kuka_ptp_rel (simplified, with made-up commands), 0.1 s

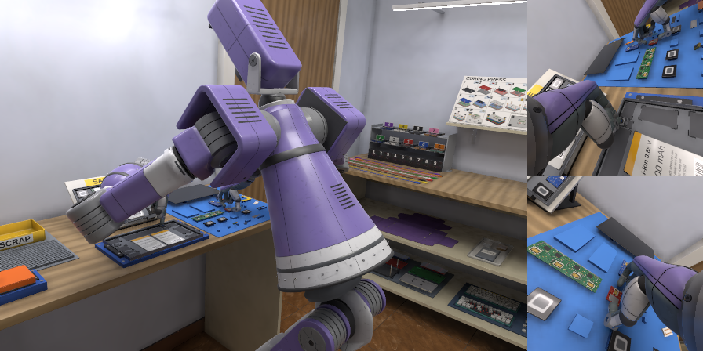R joints 58 59 -54 120 27 -66 59, 477 -226 808, 0 0 -100, 100 0 0, 22, tips 16 21 107, 17 73 107, 6 44 74, -10 40 66. L joints 69 41 -58 112 48 -63 14, 487 64 834, 0 0 -100, -71 71 0, 0, tips 21 -44 80, 17 -48 124, 7 -43 74, -10 -40 66. Torso joints 414. Base. Camera -536 728 1316, 64 -72 -25, -74 -67 5

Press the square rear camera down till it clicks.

R: GRIP(22.0)
L: PTP_REL {A1 -0.03, A2 0.00, A3 -0.01, A4 0.03, A5 -0.05, A6 0.01, A7 0.04}
